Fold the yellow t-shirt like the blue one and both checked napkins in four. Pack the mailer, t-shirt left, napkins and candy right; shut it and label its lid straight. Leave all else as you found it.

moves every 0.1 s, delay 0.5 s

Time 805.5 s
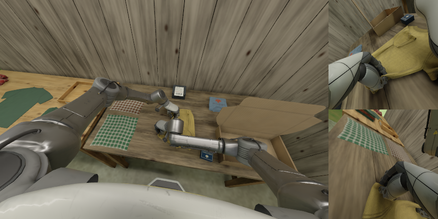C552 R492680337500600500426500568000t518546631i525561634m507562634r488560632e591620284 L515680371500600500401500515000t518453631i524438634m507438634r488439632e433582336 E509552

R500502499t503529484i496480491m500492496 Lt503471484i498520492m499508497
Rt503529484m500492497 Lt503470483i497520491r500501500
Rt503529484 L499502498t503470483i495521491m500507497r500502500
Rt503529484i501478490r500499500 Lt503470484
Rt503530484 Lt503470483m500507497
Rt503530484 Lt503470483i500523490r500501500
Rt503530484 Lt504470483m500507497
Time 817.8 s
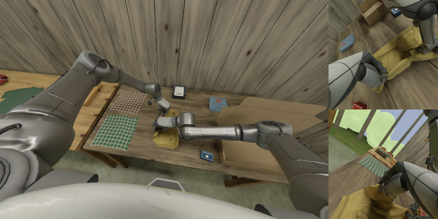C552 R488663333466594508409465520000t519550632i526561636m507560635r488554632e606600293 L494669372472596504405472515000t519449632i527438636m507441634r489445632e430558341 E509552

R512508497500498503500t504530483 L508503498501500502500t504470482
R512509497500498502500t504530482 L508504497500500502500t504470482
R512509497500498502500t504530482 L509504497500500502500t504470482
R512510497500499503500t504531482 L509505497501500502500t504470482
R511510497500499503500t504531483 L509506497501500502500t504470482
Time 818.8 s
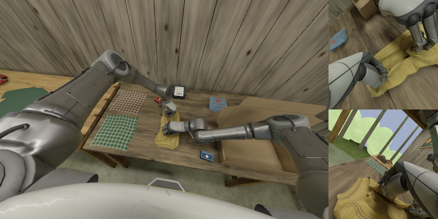C552 R503672331452587507413452511000t519550632i526561636m507560635r488554632e613591294 L503674370460591506410459514000t519449632i527438636m507441634r489445632e448558342 E509552

R500499498t504531482 Lt504470482
R502500496501500500500t504531482 Lt504470482
R504501495t504531482 L500500499t504470482
R505500495t504531482 L501500499t504470482
R505499495t504531482 L501499499t504470482
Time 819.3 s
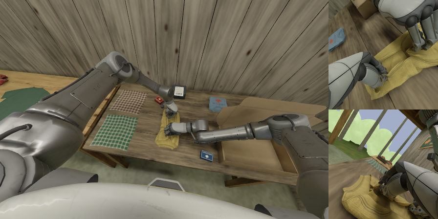C552 R505674331451587506414450511000t519550632i526561636m507560635r488554632e613590295 L504675370458591506410458514000t519449632i527438636m507441634r489445632e451559342 E509552

R504500495t504531482 L501499499t504470482
R503500496t504531482 L501499499t504470482
R503499497t504531482 L501499499t504470482
R503499497t503530483i494475489 L501499499t503471483
R503499498t502520490i495482492m499492496r500502500 L501499498t502481490i495518492m499507497r500498500
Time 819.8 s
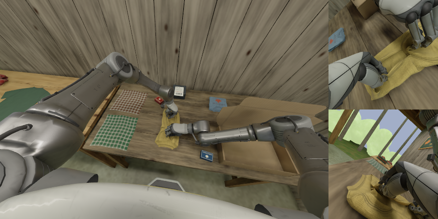C552 R507674329451587507414450511000t519550632i526561636m507560635r488554632e615591293 L505675370458591506410458514000t519449632i527438636m507441634r489445632e451559341 E509552

Rt499503499i497492497m500498499r500505500 L501499498t499498499i497508497m499502499r500495500
R502499499t498489502i499501499m500503500r500508500 L501498499t498512503i498499499m500496501r500491500
R502498499t498490503i500499499m501502501r500506500 L501498499i499501499m500498501r500495500
R501498498t498487502i500503499m500505500r500506500 L501498499t497515502i499498499m500494500r500495500
R501498498t499494501i500502500m500502500r500503500 L501498498t499506501i500499500m500498500r500499500
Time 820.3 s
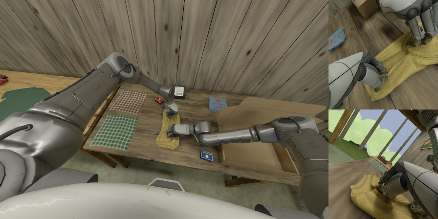C552 R509674328451587507414450511000t519550632i526561636m507560635r488554632e616590292 L506675370458591506410458514000t519449632i527438636m507441634r489445632e452560341 E509552

R501498499t499495500i500505500m500504500r500505500 L501498498t499504500i500496500m500496500r500496500
R501498499t500499500i500502500m500501500r500502500 L502498499
R502498499t500497500i500504500m500504500r500504500 L502498499t499504499i500495500m500495500r500495500
R503498498t500499500i500501500m500502500r500501500 L502498498t500501500i500498500m500498500r500498500
R503498498t500497500i500504500m500504500r500504500 L503498498t500503500i500497500m500497500r500497500
